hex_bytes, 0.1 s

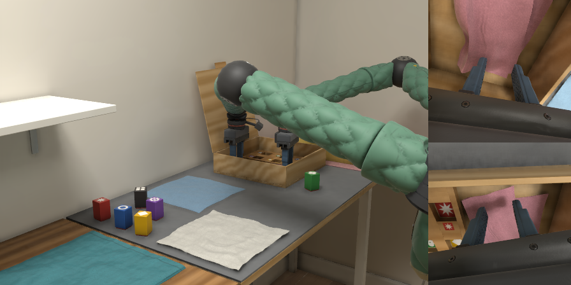R 254 515 1674, 0 100 0, -44 0 -90, 40. L 77 518 1754, 0 100 0, -52 0 -85, 40. Base. Camera 564, 0 25 97, 100 1 0

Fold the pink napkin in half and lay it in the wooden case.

80680783F7FF7FD7F0A387FD7FC838800800800A3F800800800
